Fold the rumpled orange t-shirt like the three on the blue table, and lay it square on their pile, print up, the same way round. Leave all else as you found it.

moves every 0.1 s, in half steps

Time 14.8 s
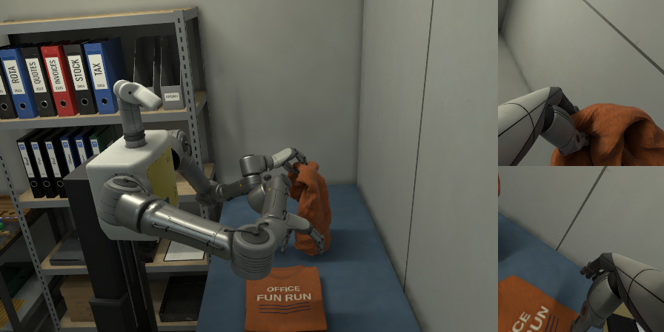C523 R527698537507600500599493491104t509490633i525612635m507613635r489613631e488639453 L543665630572565525439576478005t515468635i525447635m508446637r488448632e439703660

R481510509500482482500 L501418499506508478500t506454478e528476523
R481510509500482482500 L500418497509508478500t506454478e528476520
R481512509500482482500 L500418497509508478500t506454478e526478516
R481512509502482483500 L499418499506508478500t506454478e526476516
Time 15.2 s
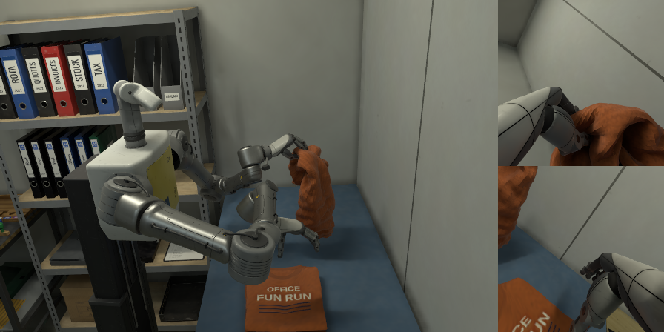C523 R524701540520598502598480504104t509490633i525612635m507613635r489613631e487641451 L544648630581553524449585485005t515468635i525447635m508446637r488448632e444698664

R481512509502482483500 L497418497506508478500t506454478e525476517
R482510511502482480500 L497420497506506478500t506454478e523476516
R482512514502482480500e515456513 L496420499506506478500t506454478e525476514
R477512525505482486500e555360574 L496430499506506481500t506454478e522480512
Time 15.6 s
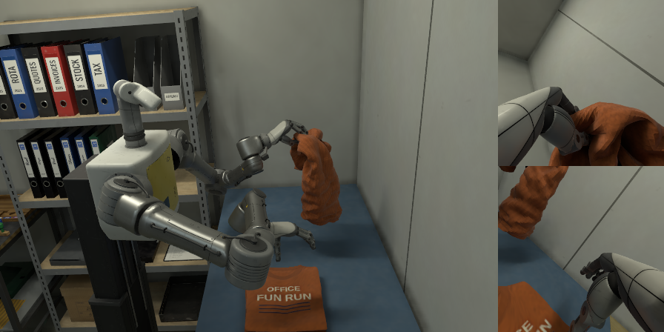C523 R521703542532594506593467516104t509490633i525612635m507613635r489613631e487641450 L544632629589540522461592490005t516468635i525447635m508446637r488448632e449693668

R480510519504486490500e571284642 L496444502505504486500t506454478e520484507
R482510514503490494500e549266717 L497458503502502489500t506454478e519488503
R486510504501494496500e506288791 L496460502502502489500t506454478e517488502
R502498486498498493500e462342795 L493452499504502487500t506454478e520486505
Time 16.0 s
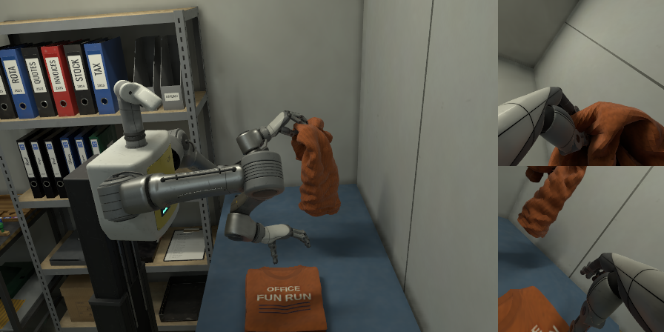C523 R518707547537592514589461524104t509490633i525612635m506613635r489613631e496598491 L545622630592532521469595493005t516467635i525447635m508446637r488448632e453690669

R510488480e453414701 L491436498503504484500t506454478e526480504
R505490486e473470586 L493436493503504484500t506454478e526480504
L497460489t506454478e514488502
Lt506454478e501498501
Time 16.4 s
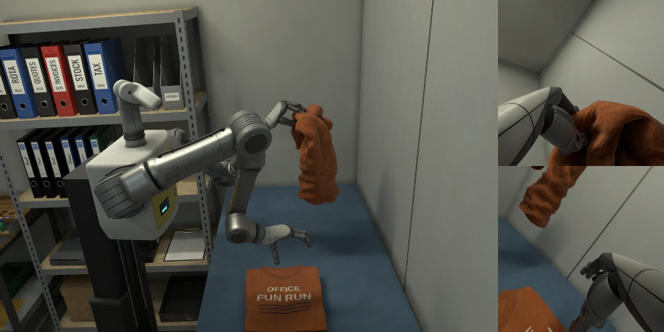C523 R519705544539591513588459524104t509490633i525612635m506613635r489613631e490587516 L544611630595524520477597495005t516467635i525447635m508446637r488448632e458686670

R497498500499500499500 L499498499t506454478
Lt506454478
Lt506454478
Lt506454478
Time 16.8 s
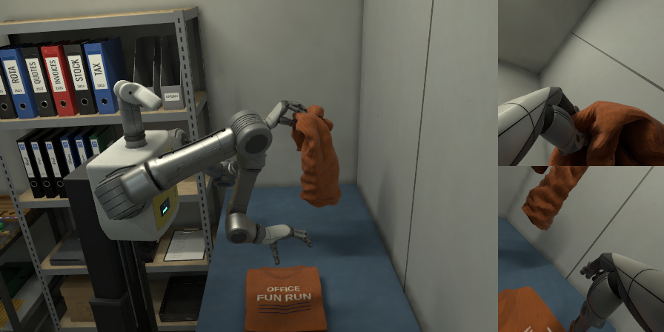C523 R519705544539591512588459524104t509490633i525612635m506613635r489613631e490587517 L544611630595524520477597495005t516467635i525447635m508446637r488448632e457686671

Lt506454478
R497498494 L497496492t506454478
R495498493e499498507 Lt506454478
R496498496 L496496496t506454478
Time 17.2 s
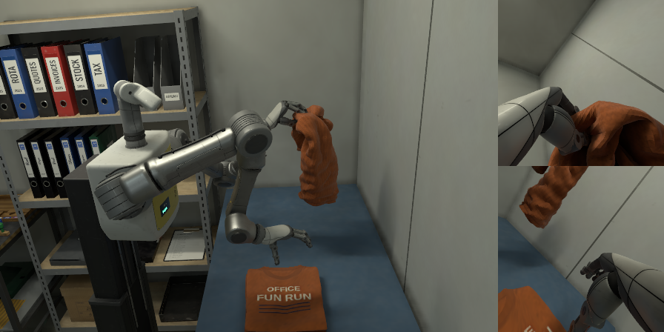C523 R519705544539591512588459524104t509490633i525612635m506613635r489613631e490587517 L544611629595524520477597496005t516467635i525447635m508446637r488448632e457686670

Lt506454478
Lt506454478
Lt506454478
Lt506454478
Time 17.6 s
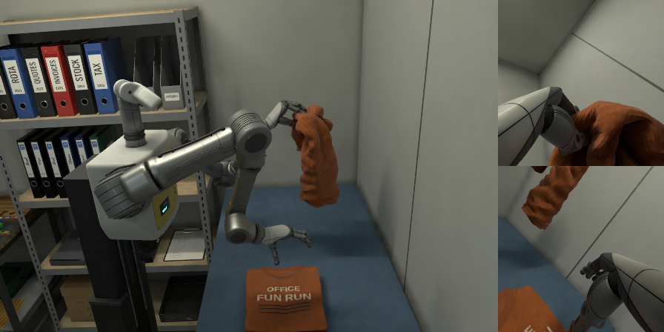C523 R519705544539591512588459524104t509490633i525612635m506613635r489613631e490587517 L544611629595524520477597495005t516467635i525447635m508446637r488448632e457686670

Lt506454478
Lt506454478
Lt506454478
R498500496497500500500 Lt506454478
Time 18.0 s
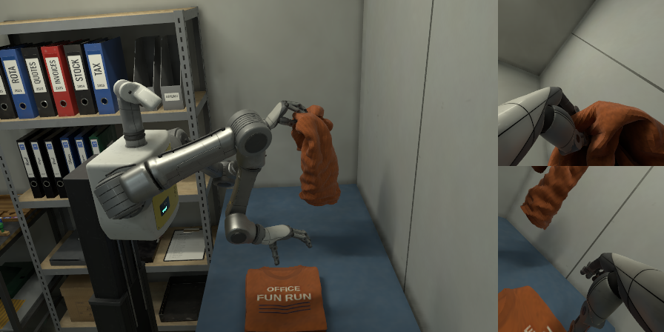C523 R519705544539591512588459524104t509490633i525612635m506613635r489613631e490587517 L544611629595524520477597495005t516467635i525447635m508446637r488448632e457686670

R498502493496502502500e501500493 Lt506454478
R499504489492504503500e503500484 Lt506454478
R499504486487504505500e505500480 Lt506454478
R500506482485506505500e506498478 Lt506454478
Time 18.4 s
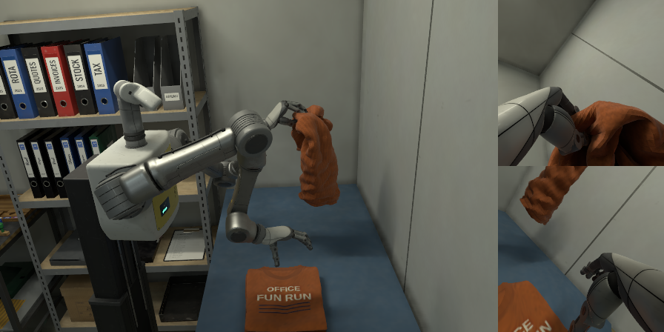C523 R519706542538592506589462524104t509490633i525612635m506613635r489613631e490587515 L544611629595524520477597495005t516467635i525447635m508446637r488448632e457686670

R498508482483506509500e506500476 Lt506454478
R495510482482506511500e507498469 Lt506454478
R491510481482506516500e507500463 Lt506454478
R482516481483510522500e509504454 Lt506454478
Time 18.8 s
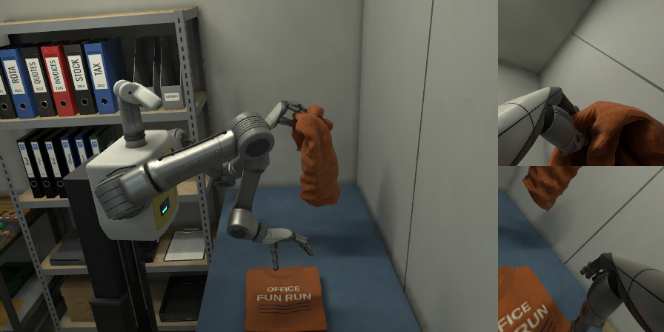C523 R518709538530595493593472524104t509490633i525612635m506613635r489613631e492587509 L544611629595524520477597495005t516467635i525447635m508446637r488448632e457686670

R471518487487512529500e511508446 Lt506454478
R455524499498518538500e514520437 Lt506454478
R438528514511528545500e516534431 Lt506454478
R421530531525540553500e517552424 Lt506454478
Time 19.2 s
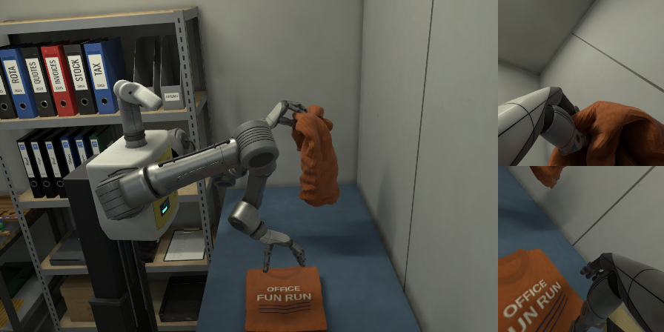C523 R511713537509599486599494515104t509490633i525612635m506613635r489613631e494591497 L544611629595524520477597495005t516467635i525447635m508446637r488448632e457686670

R406526547536554559500e517570416 Lt506454478
R398512562543566566500e512586409 Lt506454478
R405494573547574570500e506592401 Lt506454478
R418470579550578573500e498598395 Lt506454478
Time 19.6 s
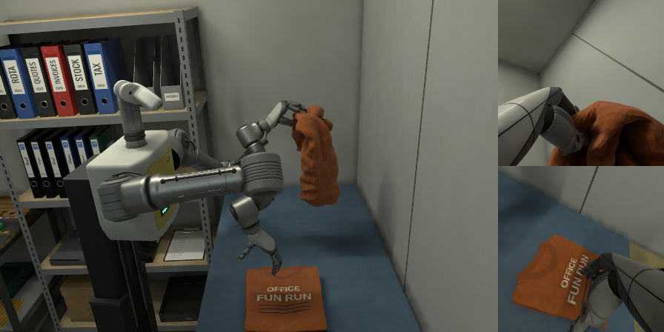C523 R491717549468593516591535480104t509490633i525612635m506613635r489613631e497606480 L544611629595524519477597495005t516467635i525447635m508446637r488448632e457686670

R440444581552580577500e488606394 Lt506454478
R467422578554584581500e475610391 Lt506454478
R503402565555586585500e460618389 Lt506454478
R542386543557588586500 Lt506454478
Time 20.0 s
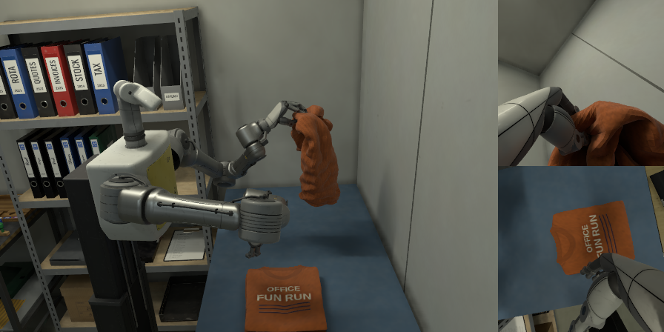C523 R481700569453547575530588463104t509490633i525612635m506613635r489613631e493626460 L544611629595524519477597495005t516467635i525447635m508446637r488448632e457686670

R578378512558588588500 Lt506454478
R613380476560588589500 Lt506454478
R640386435561588590500e410608400 Lt506454478
R645400405561582588500e408594414 Lt506454478
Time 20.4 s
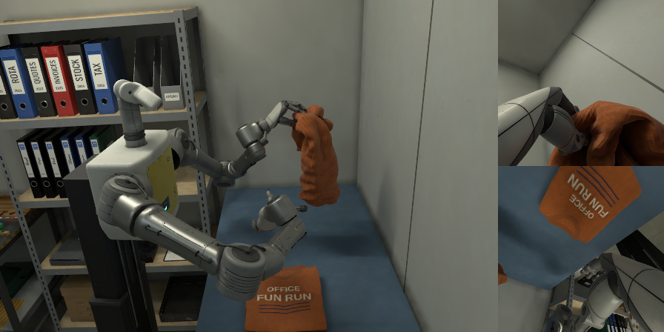C523 R505674568498494600460592505104t509490633i525612635m506613635r489613631e478646439 L544611629595524519477597495005t516467635i525447635m508446637r488448632e457686670

R627408404562568580500e420574436 Lt506454478
R593414433559548572500e447558469 Lt506454478
R562422470557532565500e474546496 Lt506454478
R547430496554520562500e491538513 Lt506454478
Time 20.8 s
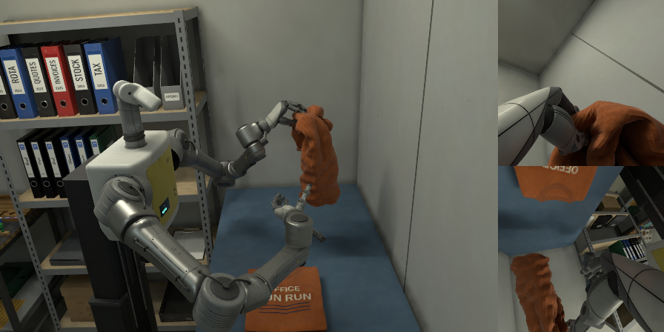C523 R528655553544468584432549554104t509490633i525612635m506613635r489613631e468656430 L544611629595524520477597496005t516467635i525447635m508446637r488448632e457686670

R543446506548516563500e498532520 Lt506454478
R541462505544512564500e502528521 Lt506454478
R538480505540510566500e502528521 Lt506454478
R534498507537510566500e502526521 Lt506454478
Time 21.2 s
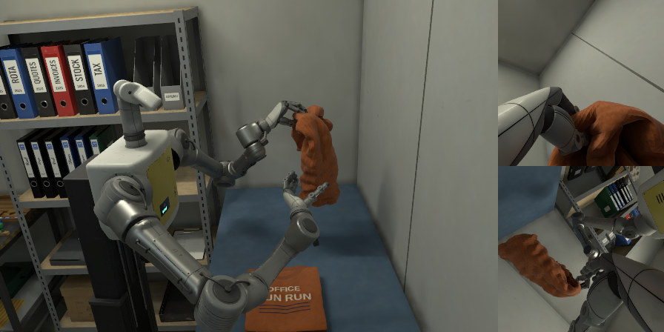C523 R539647553566470569427498568104t509490633i525612635m506613635r489613631e468661434 L544611629595524520477597495005t516467635i525447635m508446637r488448632e457686670

R530514511532508566500e502524521 Lt506454478
R522528517527504565500e504522520 Lt506454478
R515536522525500565500e504520520 Lt506454478
R504544525522496565500e504520520 Lt506454478
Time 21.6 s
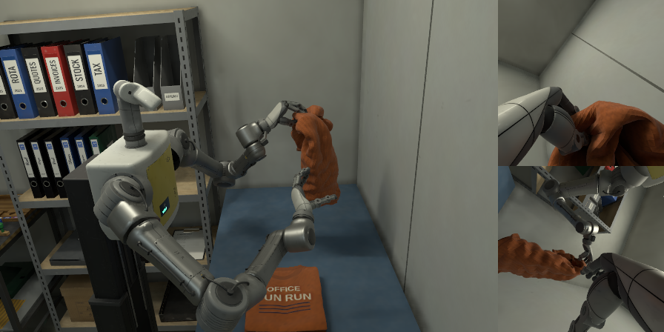C523 R546653555578490562441453566104t509490633i525612635m506613635r489613631e468665437 L544611629595524520477597495005t516467635i525447636m508446637r488448632e457686670

R494548527517494564500e502518518 Lt506454478
R487552526516494560500e499518513 Lt506454478
R483552519516496557500e495518509 Lt506454478
R481554507514498553500e487520502 Lt506454478
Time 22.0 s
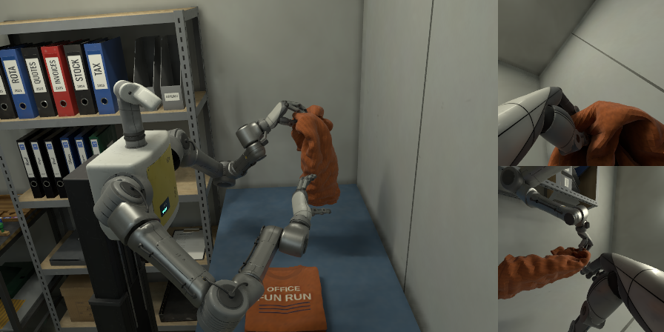C523 R545665561574515565466424556104t509490633i525612635m506613635r489613631e468669440 L544611629595524520477597495005t516467635i525447636m508446637r488448632e457686670

R480552493514500550500e477524495 Lt506454478
R481548483514502545500 Lt506454478
R482546475515502540500 Lt506454478
R480542474513502536500e468526487 Lt506454478
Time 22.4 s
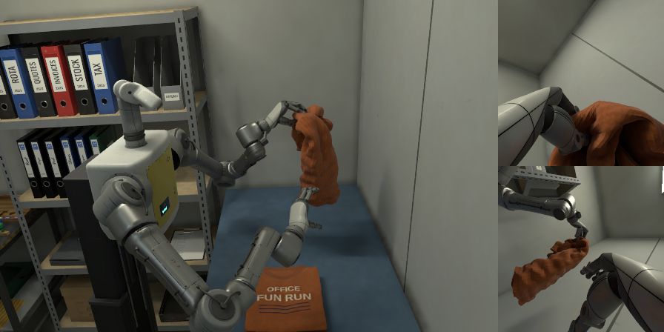C523 R541676558567532567493412548104t509490633i525612635m506613635r489613631e462675438 L544611629595524520477597495005t516467635i525447636m508446637r488448632e457686670

R479536476513502533500e467526489 Lt506454478
R478528480511502529500e468524490 Lt506454478
R477524484510500525500e471520493 Lt506454478
R477520487510500522500e476518494 Lt506454478
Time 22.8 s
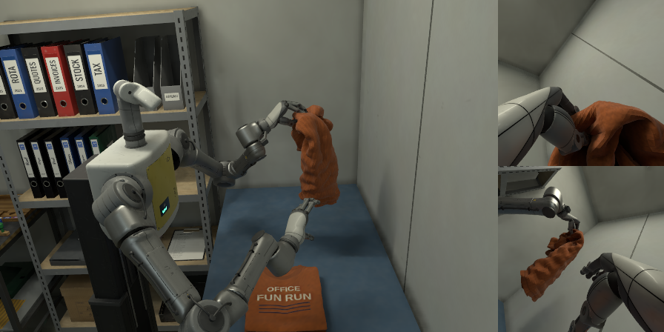C523 R537683555561539569511409541104t509490633i525612635m506613635r489613631e455679436 L544611629595524520477597495005t516467635i525447636m508446637r488448632e457686670

R480514490508500518500e479516497 Lt506454478
R482510490506500514500 Lt506454478
R485506492506500511500 Lt506454478
R490504493506500508500 Lt506454478
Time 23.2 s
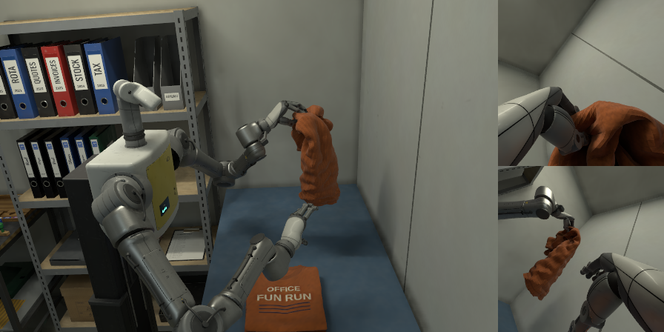C523 R533686553555542572523409535104t509490633i525612635m506613635r489613631e452681434 L544611629595524520477597495005t516467635i525447636m508446637r488448632e457686670

R493502496 Lt506454478
Lt506454478
Lt506454478
Lt506454478
Lt506454478
Lt506454478
Lt506454478
Lt506454478
R497498500 Lt506454478
Lt506454478
Lt506454478
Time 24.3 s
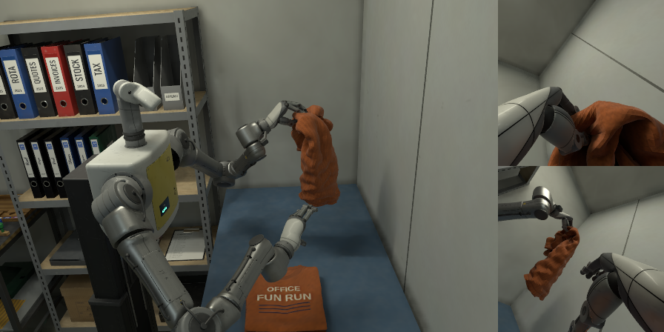C523 R533687553555542572525409534104t509490633i525612635m506613635r489613631e451682434 L544611629595524520477597495005t516467635i525446636m508446637r488448632e457686670

Lt506454478
Lt506454478
Lt506454478
Lt506454478
Lt506454478
Lt506454478
Lt506454478
Lt506454478
Lt506454478
Lt506454478
Lt506454478
Lt506454478
Lt506454478
Lt506454478
Lt506454478
Lt506454478
Lt506454478
Lt506454478
R496498499499500501500 Lt506454478
Re515484495 Lt506454478
R499496499e521474492 Lt506454478
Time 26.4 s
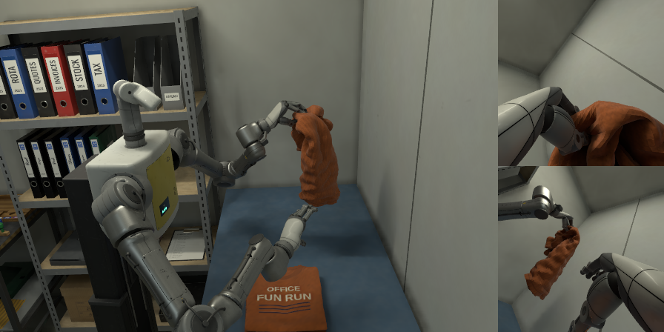C523 R532687553554543572526410534104t509490633i525612635m506613635r489613631e452680433 L544611629595524520477597495005t516467635i525446636m508446637r488448632e457686670

R497498500t500501500i500499500m500499500r500499500e526466492 Lt506454478
R499498510504500496500t501504501i500496501m500495500r500495500e517488508 L496490499500500497500t506454478
R503502524508502494500t501507500i500493500m500492500r500492500e503528530 L496482499501500496500t506454478
R506504544512504489500t501509500i500491500m500490500r500490500e486570560 L496470499501500493500t506454478
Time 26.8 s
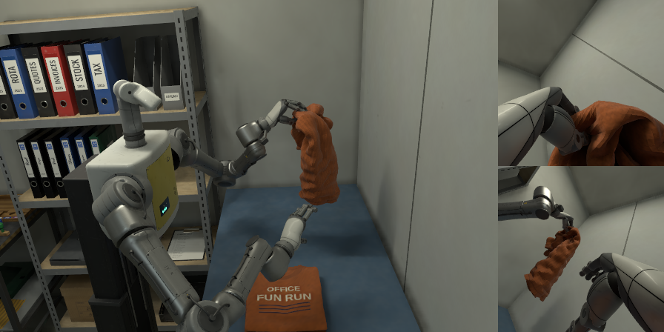C523 R533687555555540573524408532097t509494634i525607636m506608635r489608631e455678435 L544610629595522520478597496005t516467635i525446636m508446637r488448632e458686670

R513506557516506488500t502510500i500490500m500490500r500490500e480590585 L494462500502500491500t506454478
R513508566519506485500t500504500i500499500m500498500r500495500e488580597 L494456500502500489500t506454478
R515510567519506485500t501516501i500491501m500495500r500496500 L493454499502500489500t506454478
R513508569519506482500t500502500i500498500m500498500 L494454497502500489500t506454478
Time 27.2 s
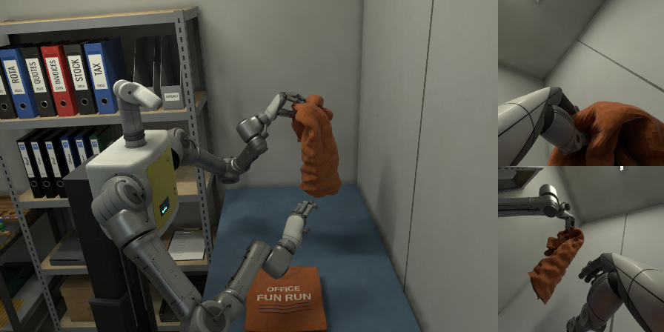C523 R537688570562523575515403518072t512509634i525596636m506599635r489598631e454693452 L543600630597516520485599497005t516467635i525446636m508446637r488448632e462682671

R513508569520506483500t500500499i500497500m500497500 L494456497502500489500t506454478
R513508569519506485500t499496499i500501499 L494456497502502489500t506454478
R515508567519508485500m500499500e533506595 L494454497501502490500t506454478e519478506
R513508569518508484500e537494599 L493454499501500490500t506454478
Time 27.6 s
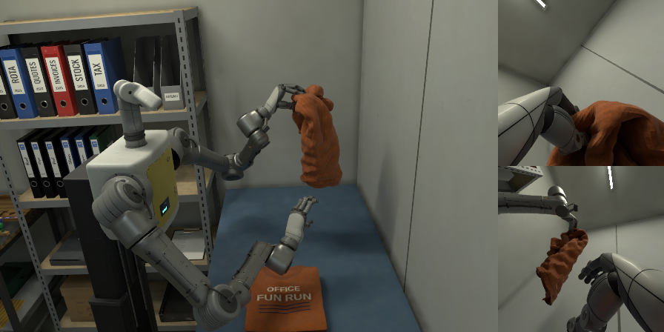C523 R541690584567505574504400504075t511506634i525596635m506597635r489597631e460695470 L543591630598509519491600498005t516467635i525446636m508446637r488448632e466679671

R515508567518506484500e535492604 L493456499504500490500t506454478
R511506556515504487500e523494597 L494462497504500490500t506455478
R508504542511504491500e512496579 L496470496t506455478
R504500522507504495500 L496480496501500496500t506455478
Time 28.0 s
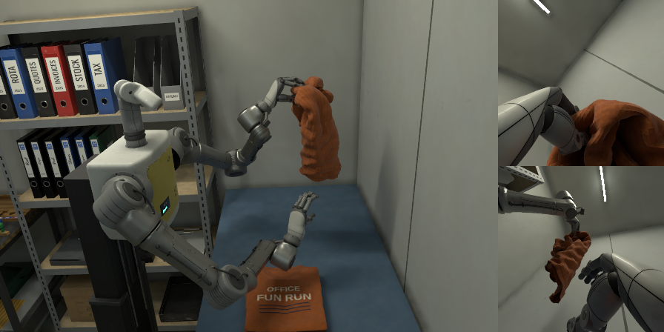C523 R544691595568492572495400494075t511506634i525596635m506597635r489597631e465694489 L543585630598504520496600499005t516467635i525446636m508445637r488448632e469674672

Lt506455478m497516491
R497498497 Lt506455479
Lt506455479
Lt506455479
